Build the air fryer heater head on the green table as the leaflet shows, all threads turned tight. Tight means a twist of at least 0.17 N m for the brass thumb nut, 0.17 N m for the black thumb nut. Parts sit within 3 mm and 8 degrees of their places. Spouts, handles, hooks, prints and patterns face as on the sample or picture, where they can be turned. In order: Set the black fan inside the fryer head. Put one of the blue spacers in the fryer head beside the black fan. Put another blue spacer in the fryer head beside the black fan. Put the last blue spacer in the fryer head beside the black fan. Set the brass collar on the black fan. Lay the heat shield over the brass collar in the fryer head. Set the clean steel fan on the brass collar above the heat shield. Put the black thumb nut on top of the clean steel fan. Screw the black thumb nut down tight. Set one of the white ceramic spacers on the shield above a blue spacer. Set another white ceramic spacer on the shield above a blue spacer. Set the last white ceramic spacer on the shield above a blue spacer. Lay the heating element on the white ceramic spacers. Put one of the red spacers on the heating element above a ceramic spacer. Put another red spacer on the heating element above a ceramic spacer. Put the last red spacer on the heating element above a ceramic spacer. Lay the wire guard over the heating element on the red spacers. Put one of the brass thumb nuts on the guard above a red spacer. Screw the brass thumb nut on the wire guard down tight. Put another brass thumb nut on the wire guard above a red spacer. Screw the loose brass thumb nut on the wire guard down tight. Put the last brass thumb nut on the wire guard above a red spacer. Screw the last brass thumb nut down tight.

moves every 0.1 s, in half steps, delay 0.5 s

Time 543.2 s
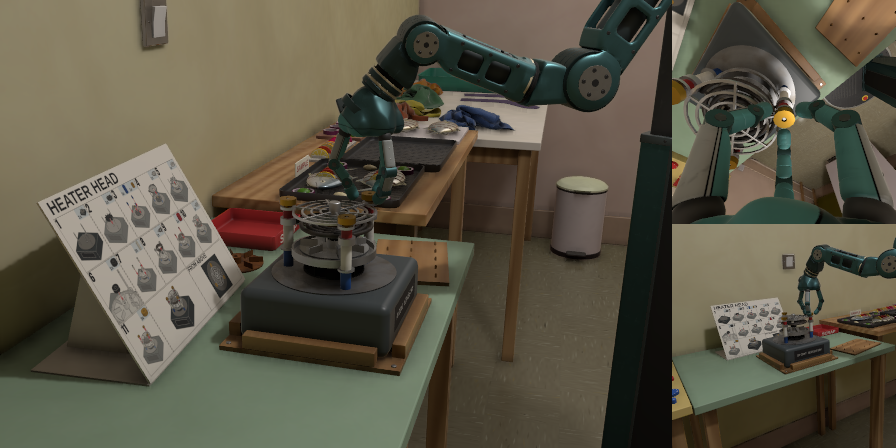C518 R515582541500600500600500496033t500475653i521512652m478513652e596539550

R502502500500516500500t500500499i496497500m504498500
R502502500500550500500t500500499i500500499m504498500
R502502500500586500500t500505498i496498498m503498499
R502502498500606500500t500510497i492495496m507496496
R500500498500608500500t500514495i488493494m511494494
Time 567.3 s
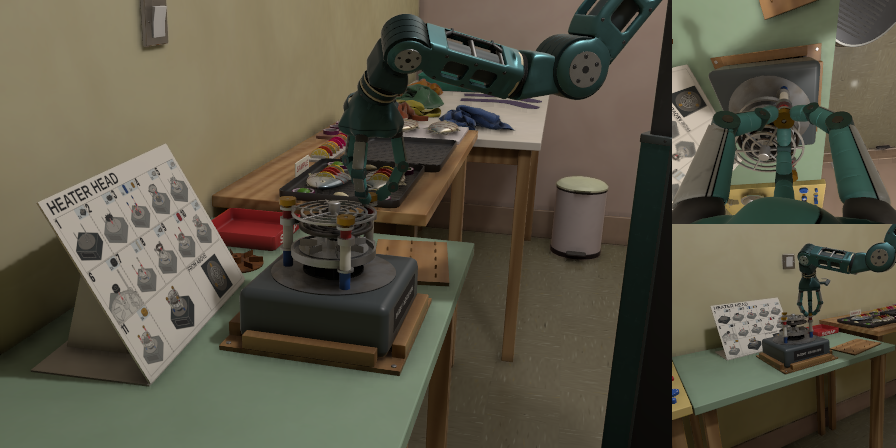C518 R515583541500600500558500419018t500483651i515509651m484509652e588534543

hold
Rt500525486i474485481m525485481
Rt500509496i490494495m510494495
R501496506t500499500i500500501m499500500
R501494506t500499500i501501500
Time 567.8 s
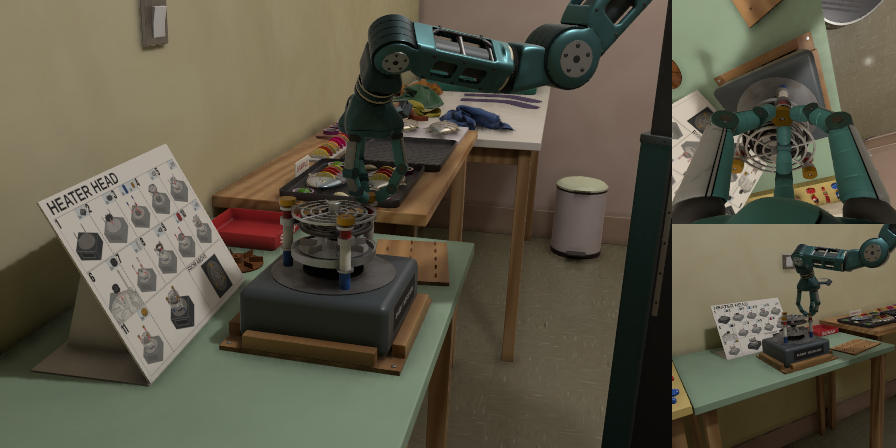C518 R515583540501600500536500407017t500481652i514508651m487508651e584530541

R501492506t500499500i501501500m499501500
R499482504t500498500i502501499m500500499
R499466504t500495500i505503500m496502499
R500446502t500489500i511506501m489506500
R502430500t500485500i515509501m484509501
R502424498t500484500i517510501m483510501
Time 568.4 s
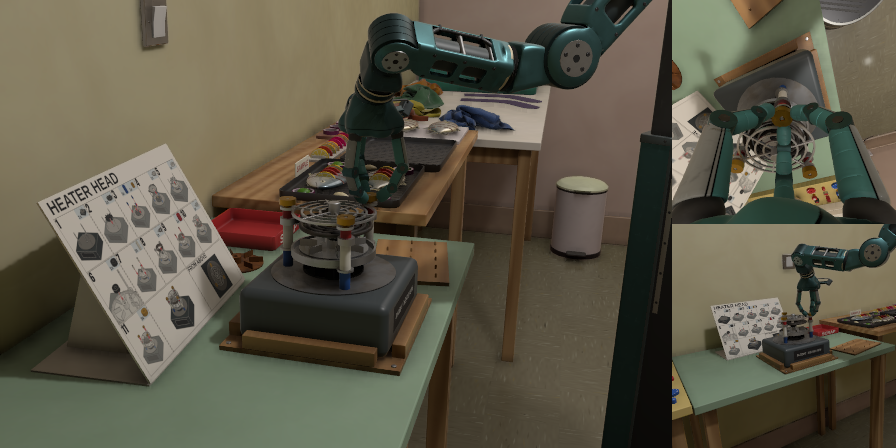C518 R515583540501600500535500406022t500478653i516509652m484509652e584530541

R500430498500500500500
R500446500
R500464502
R500482500
R500494500
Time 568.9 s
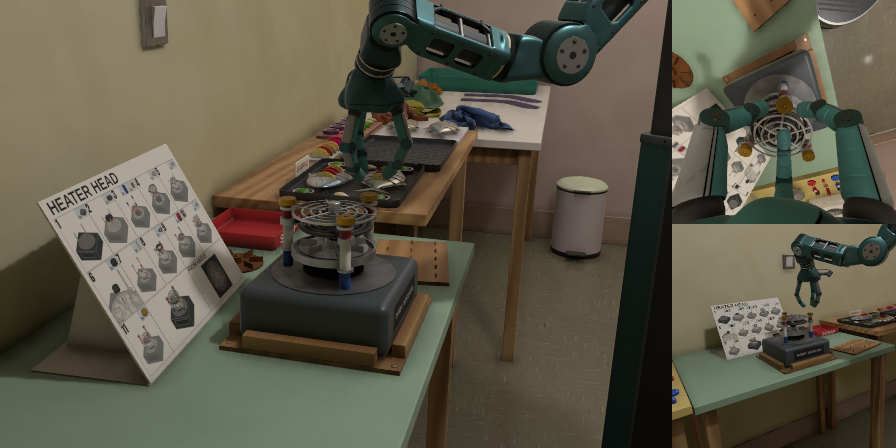C518 R515572541500600500534500406043t500468653i525514652m475515652e583528541

hold
hold
hold
R500500500
hold
